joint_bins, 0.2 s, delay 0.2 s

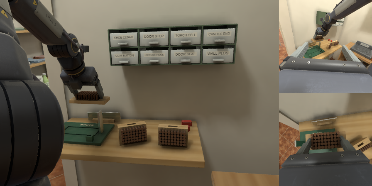R joints -46 58 -55 91 31 21 -1, 627 -152 168, 53 -12 -84, -22 -98 0, 89. L joints 12 16 -13 143 96 70 15, 377 107 285, 57 -82 -7, -82 -57 8, 110. Torso joints 527. Camera -137 -355 395, 96 2 -29, 1 -100 -4

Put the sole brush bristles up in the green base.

135 143 139 124 132 115 132 174 128 128 128 128 128 128 128 255 128
